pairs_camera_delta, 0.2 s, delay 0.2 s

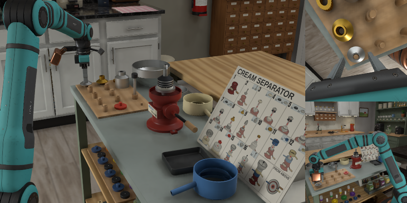R -326 -116 1841, 0 93 38, 17 37 -91, 70. Base. Camera 646, 0 -93 -38

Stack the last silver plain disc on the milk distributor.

position x=+0 y=+20 z=+8 | base forward=+0 left=+0 turn_left=+0.0
